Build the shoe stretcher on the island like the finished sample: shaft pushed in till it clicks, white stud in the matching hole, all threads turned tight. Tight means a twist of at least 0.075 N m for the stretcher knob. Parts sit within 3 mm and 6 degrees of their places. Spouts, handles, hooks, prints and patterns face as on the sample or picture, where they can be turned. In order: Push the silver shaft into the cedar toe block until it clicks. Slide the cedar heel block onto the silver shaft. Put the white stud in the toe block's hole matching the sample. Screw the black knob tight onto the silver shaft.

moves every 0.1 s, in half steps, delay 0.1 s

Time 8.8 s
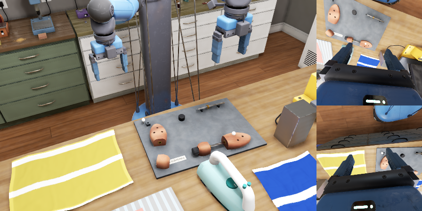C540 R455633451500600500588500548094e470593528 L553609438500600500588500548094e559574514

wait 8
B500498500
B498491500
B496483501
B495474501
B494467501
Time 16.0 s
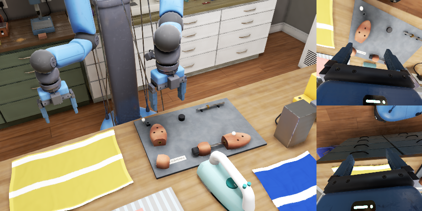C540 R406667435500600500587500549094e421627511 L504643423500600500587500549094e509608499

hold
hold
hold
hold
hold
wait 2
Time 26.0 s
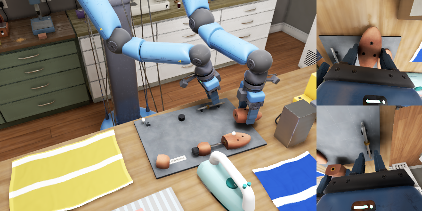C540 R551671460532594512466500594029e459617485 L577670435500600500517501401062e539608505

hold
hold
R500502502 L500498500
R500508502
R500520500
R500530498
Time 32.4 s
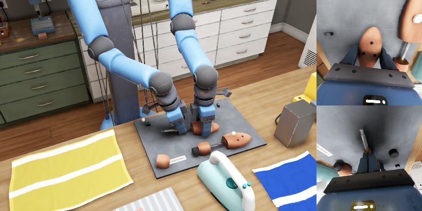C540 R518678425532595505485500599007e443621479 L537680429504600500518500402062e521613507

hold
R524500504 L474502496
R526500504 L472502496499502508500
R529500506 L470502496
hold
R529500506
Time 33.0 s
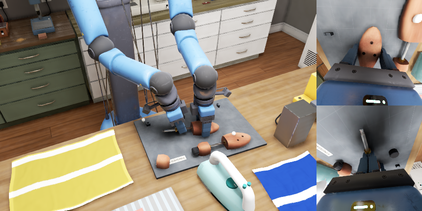C540 R518678425532595505485500599007e443621479 L537680429505600501518500402062e521613507

L467502495
hold
hold
R522500504500500496500 L476502496499502508500
R516500503500500496516 L484502497498502506500
R508500501500500498500 L492502499500500504500
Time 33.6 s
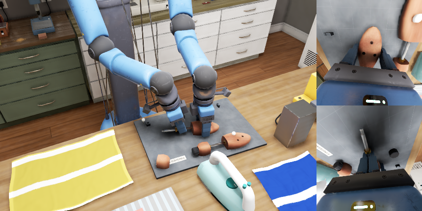C540 R518678425531595505485500599007e443621479 L537680429506600501517500402062e521613507

R502498500500500500500 L498500500500500500500
L500500500
hold
hold
hold
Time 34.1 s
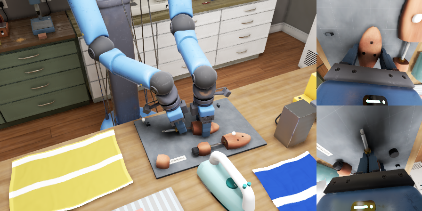C540 R518678425531595505485500599007e443621479 L537680429506600501517500401062e521613507

hold
hold
R498496500
R498488500500502500537
R498472496504512502500
R495462490508526503500
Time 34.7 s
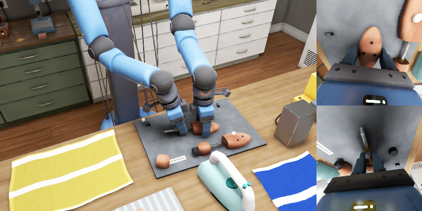C540 R518677425532595504485500599023e443621479 L537680429506600501517500401062e521613507

R490468481515548507500
R486480473521570510500
R481490467523584512500
R481494465523590512500
R481494467523594512500
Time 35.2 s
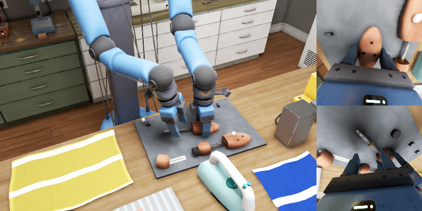C540 R515670419526597504546485587060e445620475 L537680429506600501517500401062e521613507

R481494467521594512500
R481496465519594513500
R481494465517594511500
R481494467515594511500
R481494467515594511500
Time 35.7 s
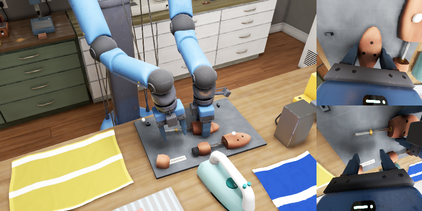C540 R509668409517598502597482514060e447617469 L537680429506600501517500401062e521613507

R481496465513594511500
R483494465511594511500
R481494467509596511500
R481494465507596509500
R481494465505596510500
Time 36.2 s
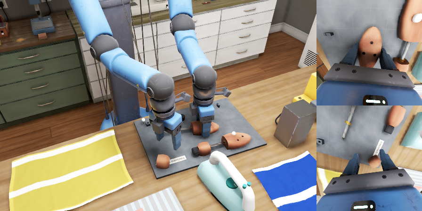C540 R505667400509600502576494436060e450612463 L537680429506600501517500401062e521613507

R481494467505596510500
R483496467503592508500
R483498469501584508500
R488504479500564506500
R493512487500540504500
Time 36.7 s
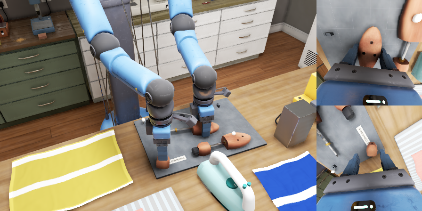C540 R500666390501600500493500400060e452608456 L537680429506600501517500401062e521613507

R495510492498520502500
R498506498
R500504502500500500500
hold
hold
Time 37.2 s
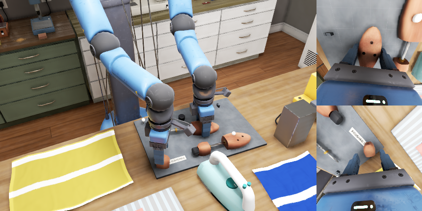C540 R499668389500600500479500402060e453606455 L537680429506600501517500401062e521613507

R500502500
R500510500500498500500
R502526500500494500500
R502542500500494500500
R502544500
R500538500498498498460
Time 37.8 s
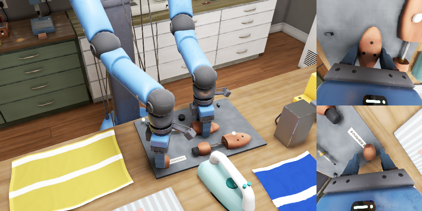C540 R499674389500600500482500402060e453606454 L537680429506600501517500402062e521613507

R500524500498498498460
R500510500500500500460
hold
R500500500500500500460
R500500500500500500460
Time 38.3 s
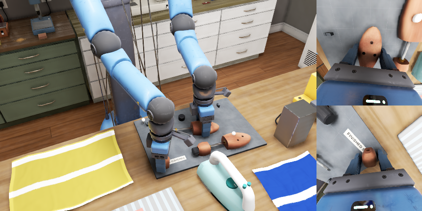C540 R499680389500600500483500401050e454605453 L537680429506600501517500402062e521613507

R498500500500500500490
R498500500500500500490
R500500502500500500490
hold
hold
R500500500
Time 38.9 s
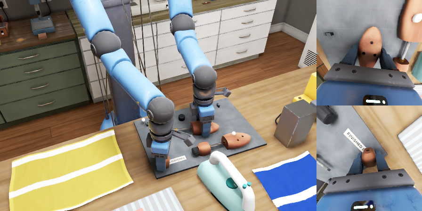C540 R499680389500600500483500401038e454605453 L537680429506600501517500402062e521613507

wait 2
R500496500
R498490502500494500500
R496480506500478500500 L500502502
R495474512500460500500 L500504502
R494480521500434500500
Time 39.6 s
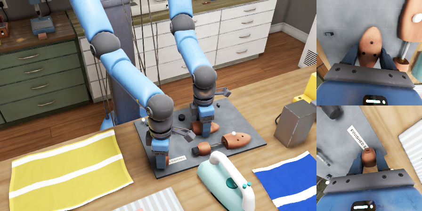C540 R499678390500600500491500400038e453606454 L537680429506600501517500401062e521613507

R492494529500414502500 L500506500
R490500531500404502500
R490502531502400500500
R490502531502398500500
R488502531500398502500
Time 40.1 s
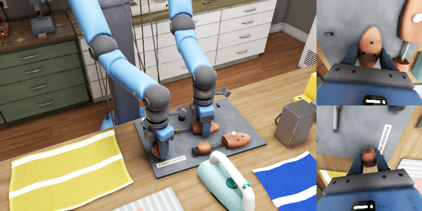C540 R496676398500600500573500431038e449612462 L537680429506600501517500402062e521613507

R488502531500400502500
R490502531500400500500
R490502529500400500500
R488504531502398502500
R488504531502398502500
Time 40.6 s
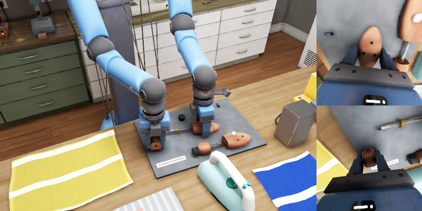C540 R493676407500600499598500521038e444618470 L537680429506600501517500401062e521613507

R490502531500398500500
R490502531500400500500
R490502531500400502500
R490502531502400502500
R492504529502404500500
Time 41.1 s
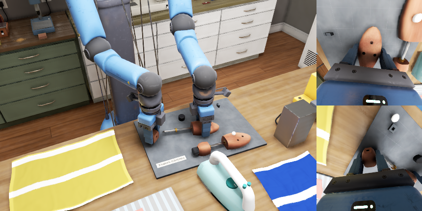C540 R490677415500600499546501589038e440622477 L537680429506600501517500401062e521613507

R498506524500424500500
R505510518500446500500
R513512509500470500500
R516512505
R512508501500498500500
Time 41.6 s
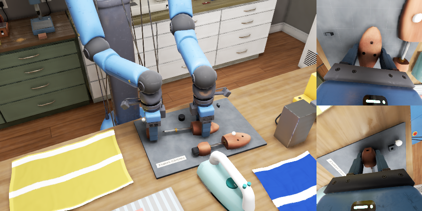C540 R491679421500600499485501599038e438623481 L537680429506600501517500401062e521613507

R506504502
R502502500
hold
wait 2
R502500500
R504500500
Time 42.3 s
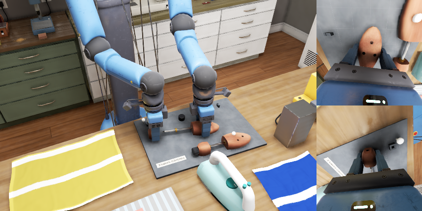C540 R492680421500600499484501599038e439623481 L537680429506600501517500401062e521613507

R508500499
R514500501502498500500
R518500503
R520500502
R520498502
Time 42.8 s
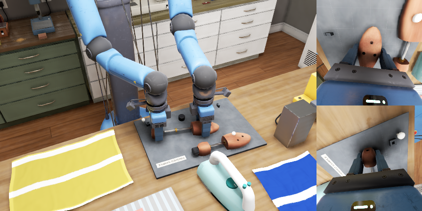C540 R495680422500600500483500599038e440622480 L537680429506600501517500401062e521613507

R518498503
R512500501
R506500500
hold
hold
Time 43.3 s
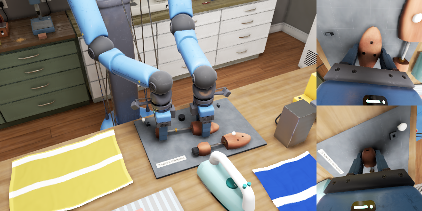C540 R499680422500600500483500599038e443621479 L537680429506600501517500402062e521613507

R502500500
R508500501
R520500502
R531500506
R533500505
R528500504
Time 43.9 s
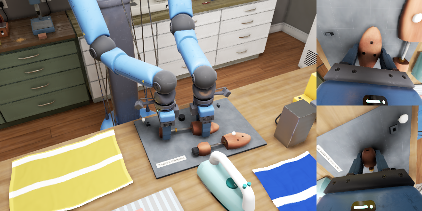C540 R502680423500600500483500599038e445620478 L537680429506600501517500401062e521613507

R516498503
R506500500
R502500500
hold
hold
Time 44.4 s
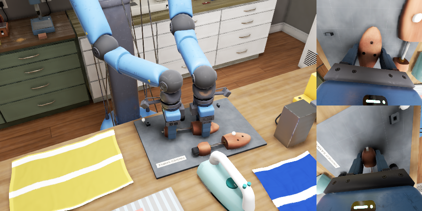C540 R507680424500600500483500599038e448619477 L537680429506600501517500401062e521613507

hold
R502500500500500500518 L500504500500498500531
hold
R500500500 L500502500500500500500
hold
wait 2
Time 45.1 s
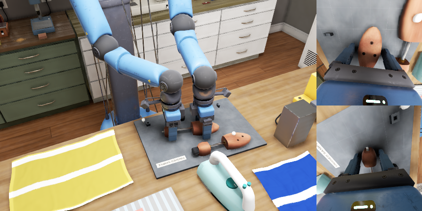C540 R507680424500600500483500599056e447619477 L537680429506600501517500401090e521613507

hold
hold
hold
R500494500 L500494500
R500484500 L500484500
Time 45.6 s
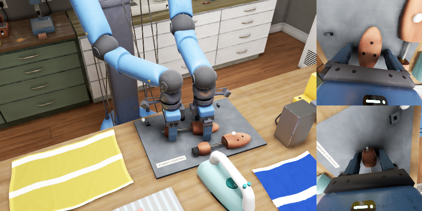C540 R507680424500600500483500599056e447619477 L537680429506600501517500401093e521613507

R498460500500502500500 L500460502
R494440504500506498472 L506440504500500500460
R479438514498522494500 L529442510500500500460
R458448523493542491500 L556456518500500500460
R437468535491566483500 L584478525
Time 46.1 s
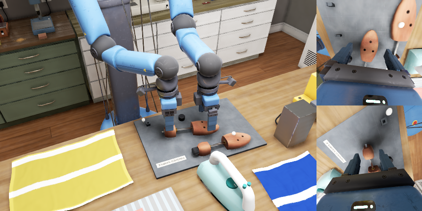C540 R504667425503600498495502600056e445621479 L542668430506600501517500401093e522614508

R421484544492582477500 L607496532
R421498544494582474500 L615506535500500500460
R431510538496574476500 L615508535500500500460
R454522526499550484500 L605506532500500498471
R477530512499524492500 L588506525
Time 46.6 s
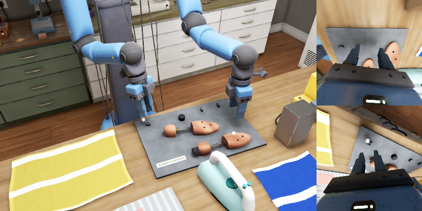C540 R484665436518597484561501579028e422628499 L571668439505600500517500401053e533613511

R490524505 L557506515
R498512502500502500500 L527502506
L508498501
R498500500
R498500500
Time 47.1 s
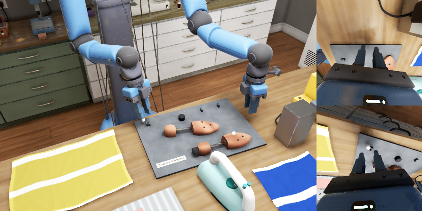C540 R483669437519597483566500575028e417628504 L582668442506600500517499401025e539612511

hold
hold
R500502500
R500506500
R498516502
R498524502
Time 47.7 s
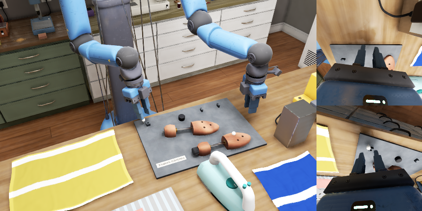C540 R483670437519597483566500575028e417628504 L582668442506600500517499401025e538612511

R500524502
R500520500500500500472
R500512500
R500506500
hold
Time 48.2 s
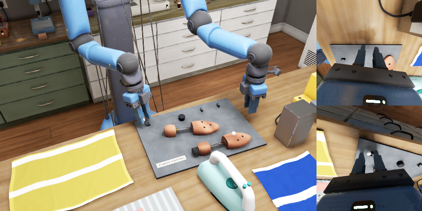C540 R483676437519597483566500575028e417628505 L582668442506600500517499401025e538612511

hold
hold
L500500500
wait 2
R500494500
R502486500
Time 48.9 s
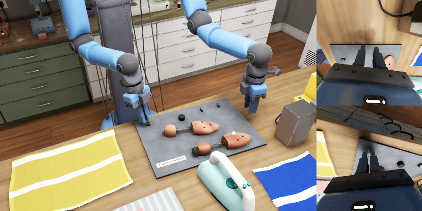C540 R483676437519597483566500575011e416628505 L582668442506600500517499401025e538612511

R506468500500504500500
R514452499502514500500
R540456495506536502500
R565468491508558503500
R583480489508574505500
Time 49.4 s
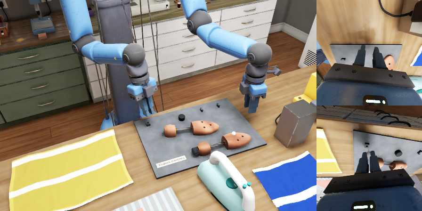C540 R489666436515597482580499560011e421628501 L582668442506600500517499401025e538612511

R593488489508584505500
R597490488504590504500
R597490488500590502500
R597490488496590502500
R596490490492588503500
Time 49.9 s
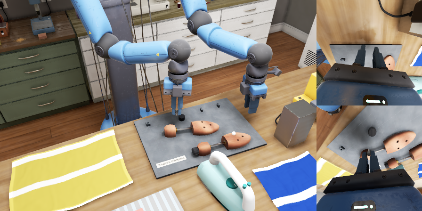C540 R513664433497598482600501491011e447621485 L582668442506600500517499401025e538612511

R588492491490580503500
R574498492490568501500
R548506494494544500500
R522514498498522500500
R506518500
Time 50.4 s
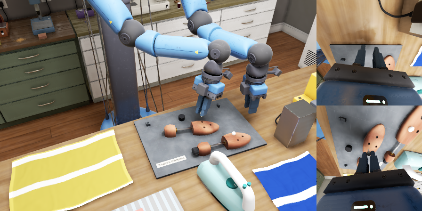C540 R535663431481597482571501429011e473605476 L582669442506600500517499401025e538612511

R498516500
R498510500
R500506500
hold
hold
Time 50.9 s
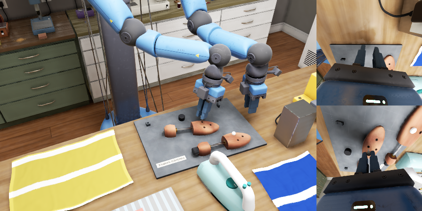C540 R535666431481597482570500428011e474604476 L582668442506600500517499401025e538612511

hold
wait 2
R498502500498500498500
R500504500
R500508500498500498500
R498512500498500496500
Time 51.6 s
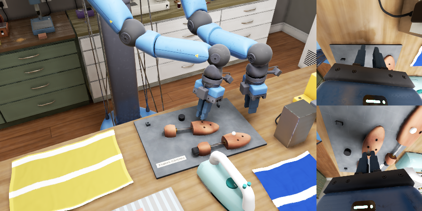C540 R535667431482597481570499428011e474604476 L582668442506600500517499401025e538612511

R498514502
R500512502500500498500
R500508500
hold
hold
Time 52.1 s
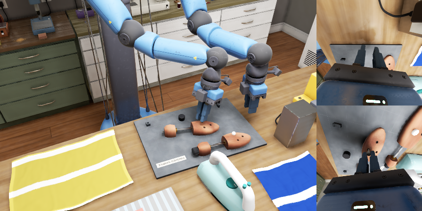C540 R535670431484597480570497428011e473606477 L582668442506600500517499401025e538612511

R500506500
R500508500
R498514500
R498522500
R498534500
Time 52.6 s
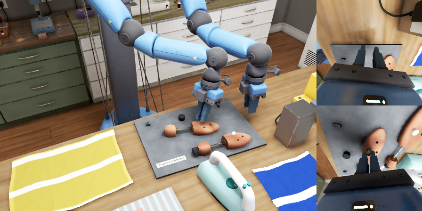C540 R535670431484597480569497428011e473605477 L582668442506600500517499401025e538612511

R498538500
R498538500
R498534500
R498538500
hold
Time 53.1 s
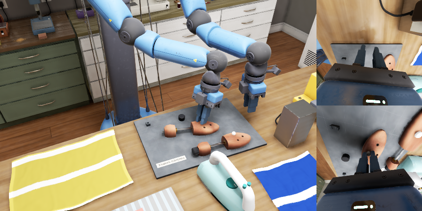C540 R535673431484597479569496428011e474604476 L581668443506600500517499401025e538612511

R496540500
hold
hold
R496530500
R498520500500500500510
R498510500500500500507
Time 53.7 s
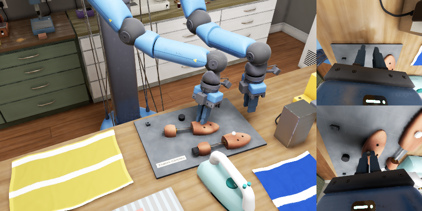C540 R535673431484597479569496428011e474604476 L582668443506600500517499401025e538612511

R500502500
R500500500
hold
hold
hold
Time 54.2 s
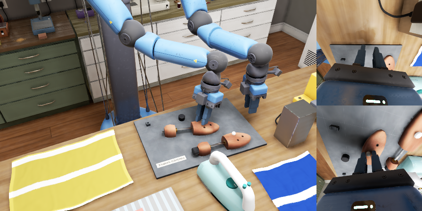C540 R536673431484597479569496428018e473605477 L582668442506600500517499401025e539612511

hold
hold
R500496500 L500496500
R498488502500498500526 L500488500
R494478504502488502500 L500476500
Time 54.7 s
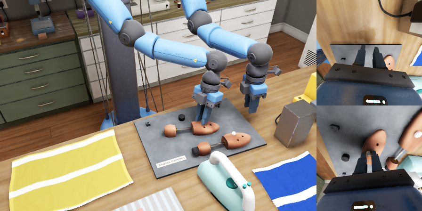C540 R535672431484597479570496428018e473605477 L582668442506600501517500401025e538612511

R489470509508472503500 L498468500
R479480516514448503500 L498476500
R472494520518428505500 L496490498
R466502525520418504500 L479502492504500502500
R466504527520412504500 L458508481508500505500
